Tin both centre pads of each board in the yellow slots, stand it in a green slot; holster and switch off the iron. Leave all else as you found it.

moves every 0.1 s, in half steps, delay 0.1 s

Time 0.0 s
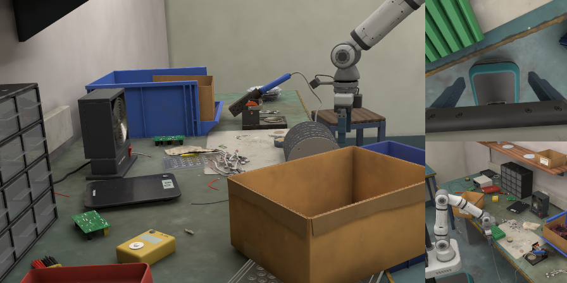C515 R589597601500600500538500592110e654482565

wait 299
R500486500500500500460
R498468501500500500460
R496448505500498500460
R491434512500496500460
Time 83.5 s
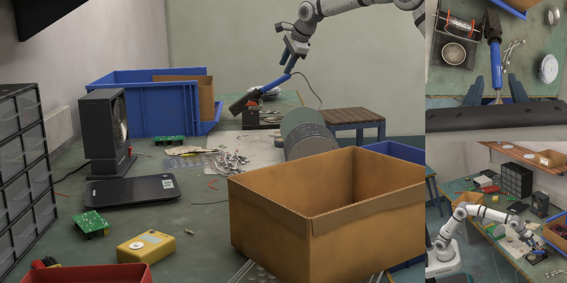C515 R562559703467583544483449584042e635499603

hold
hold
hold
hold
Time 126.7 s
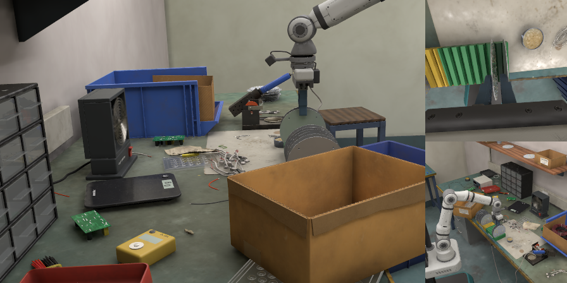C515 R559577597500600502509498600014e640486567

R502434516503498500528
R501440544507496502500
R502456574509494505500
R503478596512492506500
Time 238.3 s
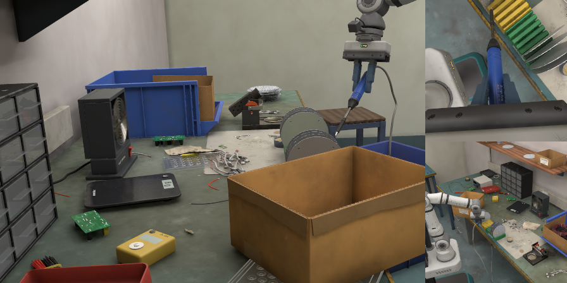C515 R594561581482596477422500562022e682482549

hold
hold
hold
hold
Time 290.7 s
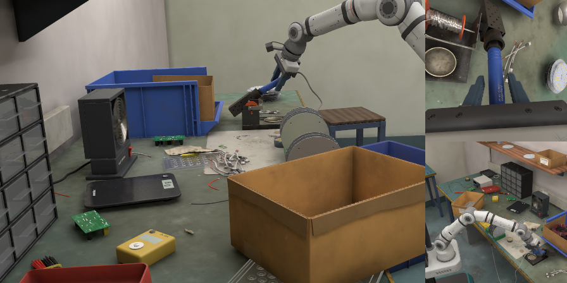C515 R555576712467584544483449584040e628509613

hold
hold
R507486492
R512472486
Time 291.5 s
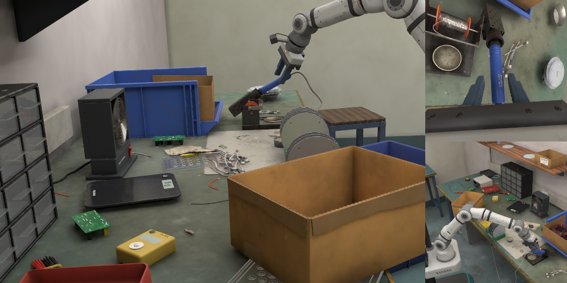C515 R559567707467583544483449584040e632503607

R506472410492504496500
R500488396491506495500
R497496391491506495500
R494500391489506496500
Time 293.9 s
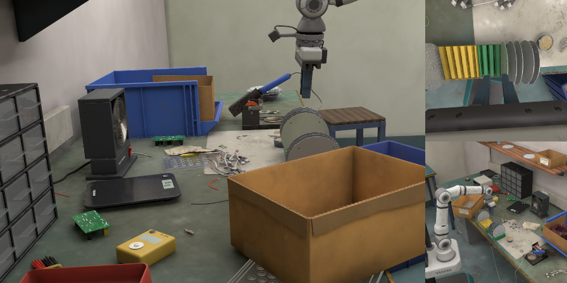C515 R556560571495599510503490599019e649483558

R492514392491506495500
R491520393492504496500
R492524405493504498500
R494524421493502498500
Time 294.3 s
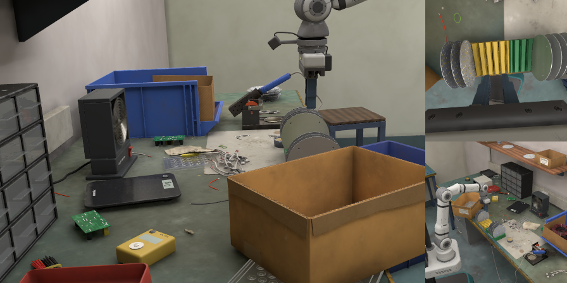C515 R554563548499600505508495600019e645484554

R494520444494502499500
R495514464
R498506481
hold
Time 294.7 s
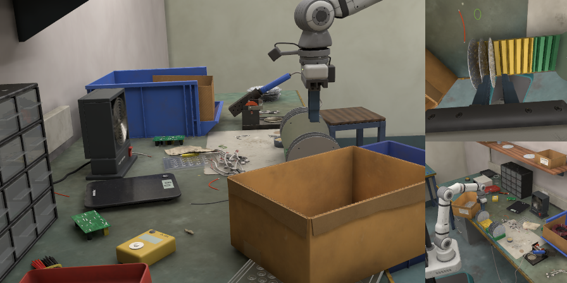C515 R553567535500600502509498600019e641485551

hold
hold
hold
R500500500
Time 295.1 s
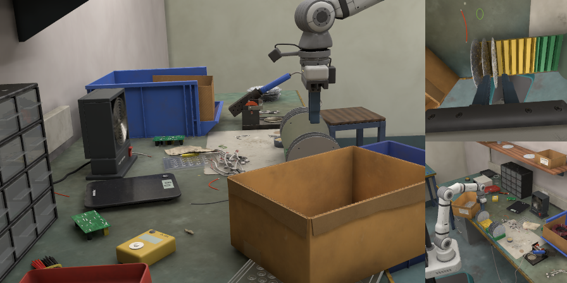C515 R553567534500600502509498600019e641485551

hold
hold
hold
hold
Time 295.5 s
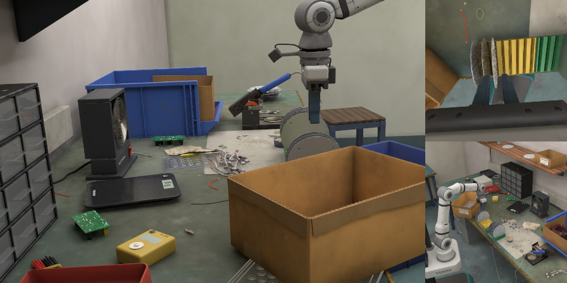C515 R553567534500600502509499600019e641485551

hold
hold
R500512500
R498524501
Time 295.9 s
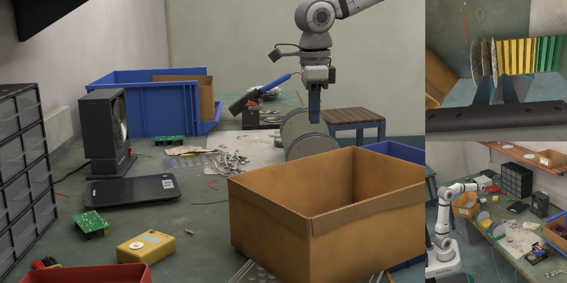C515 R553567534500600502509499600019e641485551

R498530501
R498528501
R500526500
R500526500
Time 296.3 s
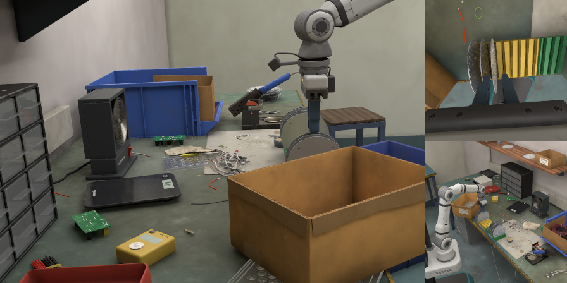C515 R553574534500600502509498600019e639486550

R500524500
R500520500
R500512500
hold
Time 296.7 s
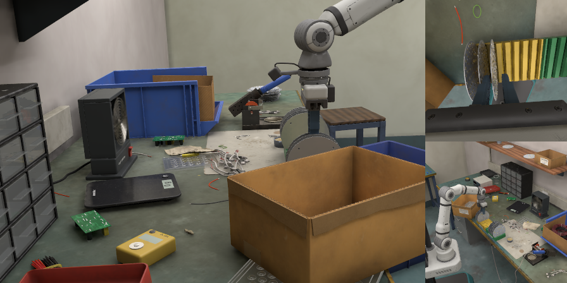C515 R553578534500600502509498600019e638486550

hold
R500498500500500500481
hold
hold
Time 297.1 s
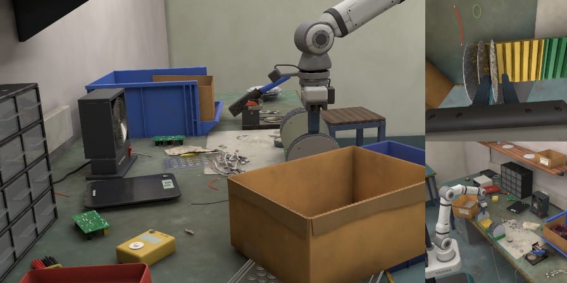C515 R553579534500600502509498600018e637486550

hold
hold
hold
hold
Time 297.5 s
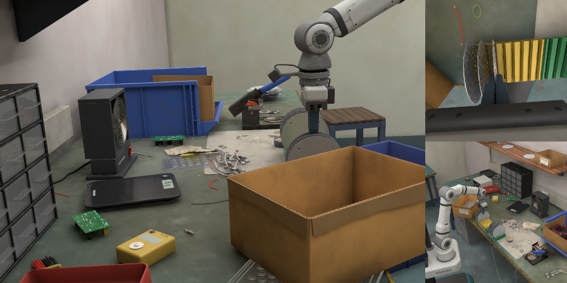C515 R553579534500600501509499600001e637486550

hold
hold
R500484500
R500466500
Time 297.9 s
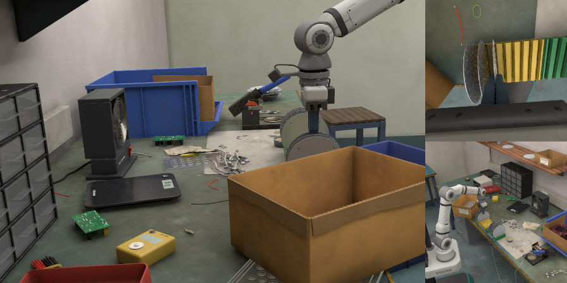C515 R553578534500600501509499600001e638486550

R501448502
R501442507
R503454533
R506474561
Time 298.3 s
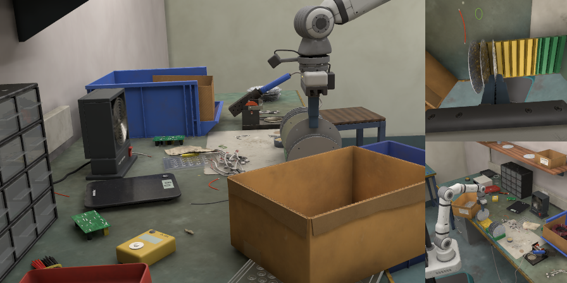C515 R553568535500600501509499600001e641485551

R509488587
R510494601
R509498609
R509498609
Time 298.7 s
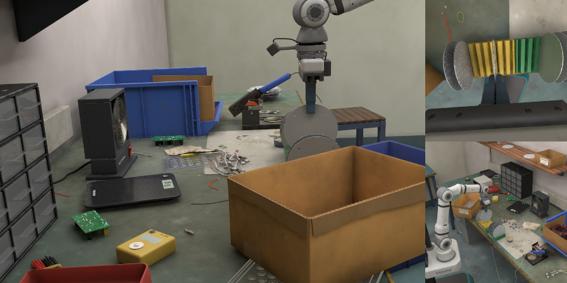C515 R554565551500600501509499600001e644484555

R510498598
R509502584
R506512556
R503520530
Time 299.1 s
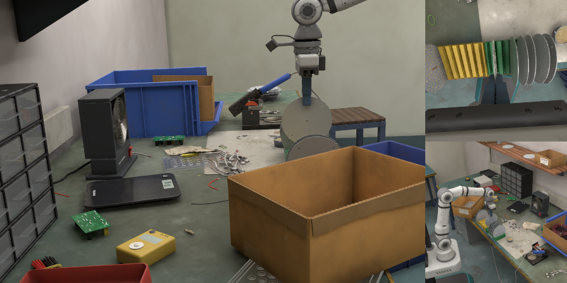C515 R556566574500600501509499600001e645484560

R500514510
R500504503
hold
hold
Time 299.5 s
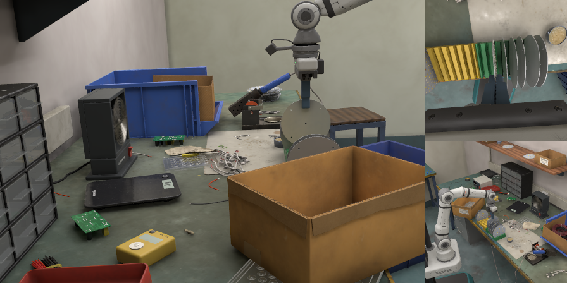C515 R557568576500600501509499600001e645484561

hold
hold
hold
hold
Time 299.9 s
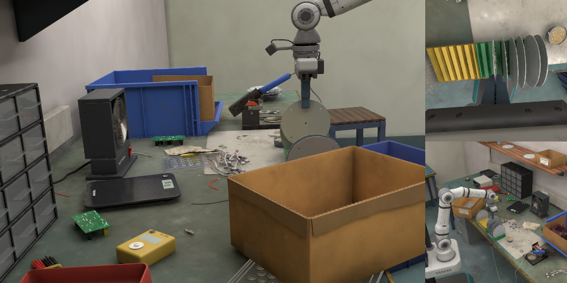C515 R557568576500600502509499600001e644484561

hold
hold
hold
hold
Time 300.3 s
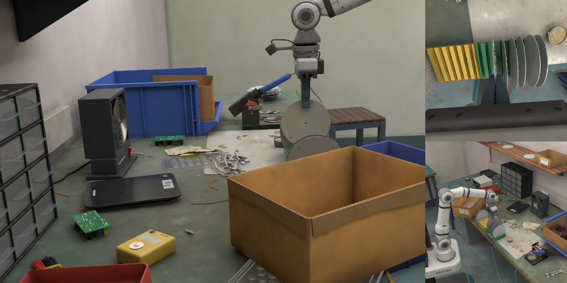C515 R557568576500600502509498600001e644484561

R500508500
R500516500
R500526500
R500530500
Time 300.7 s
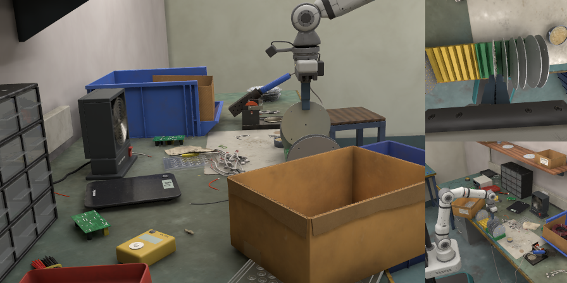C515 R557570576500600502509499600001e644484561

R500528500
R501524502
R503520500
R500514500
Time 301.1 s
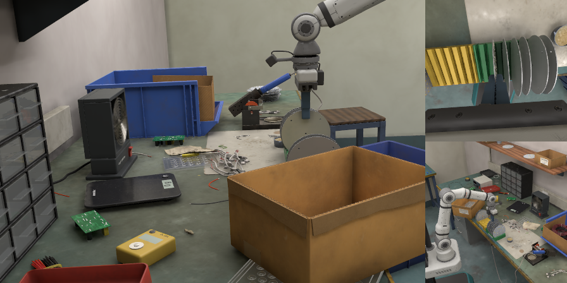C515 R557576576500600501509499600001e642485561

R500506500
R500502500500500500513
hold
hold
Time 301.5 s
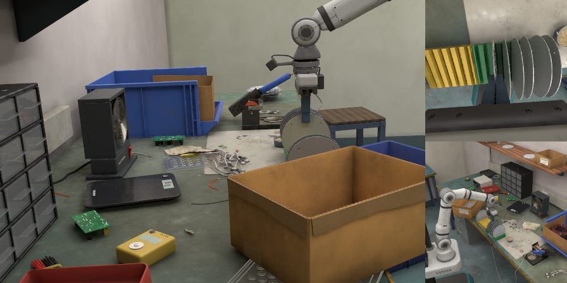C515 R557578576500600501509499600004e642485561

hold
hold
hold
hold
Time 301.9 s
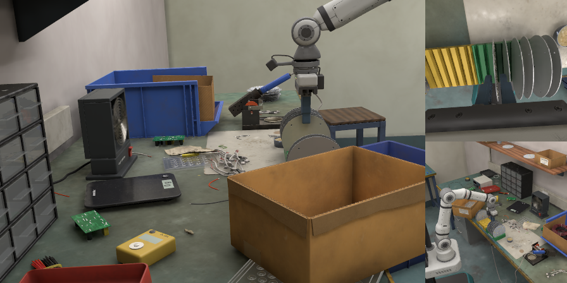C515 R557578576500600501509499600014e642485561

hold
hold
R500484500
R500466500
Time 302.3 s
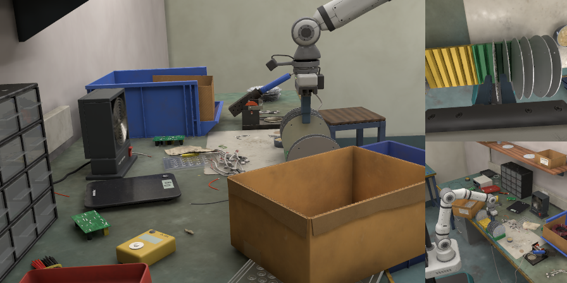C515 R557578576500600501509499600014e642485561

R501446504
R501434514501498502528
R503440543504496502500
R503456573508494504500
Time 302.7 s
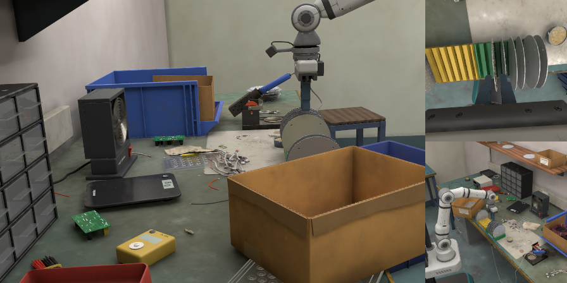C515 R557568578499600502509498600014e645484561

R502476594511494504500
R504492603512492506500
R506498609513492507500
R506500609513492507500
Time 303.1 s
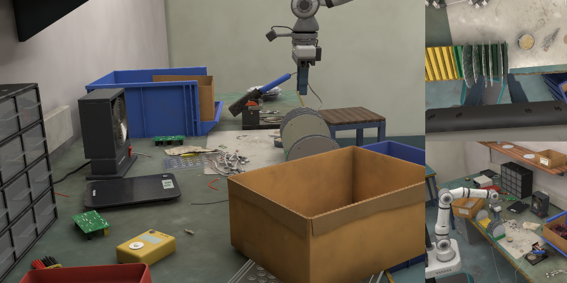C515 R557561596496600508504492600042e646484564

R505498608515492506500
R505498608515492506500
R506498609513492507500
R503500609513490507500
